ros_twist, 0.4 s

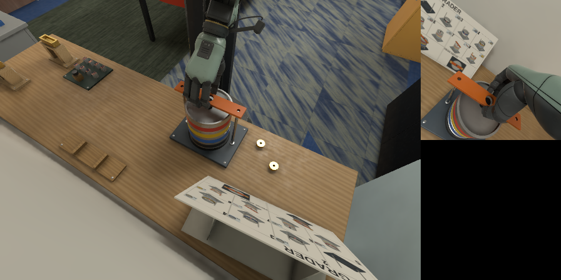R 477 -158 218, 1 0 -100, 74 -67 1, 35, tips 19 29 148, 27 83 150, 5 83 150, -16 82 145. Base. Camera 868 -249 656, -48 12 -87, 23 97 0

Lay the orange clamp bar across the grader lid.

twist: {linear: {x: -0.002, y: 0.000, z: -0.038}, angular: {x: 0.00, y: 0.00, z: -0.02}}
gripper: {position: 0.020}
thumb: {thumb_x: 0.000, thumb_y: 0.000, thumb_z: 0.000}
index: {index_x: 0.000, index_y: 0.000, index_z: 0.000}
middle: {middle_x: 0.000, middle_y: 0.000, middle_z: 0.000}
ring: {ring_x: 0.000, ring_y: 0.000, ring_z: 0.000}
cmd_vel: {linear: {x: 0.000, y: 0.000}, angular: {z: 0.000}}
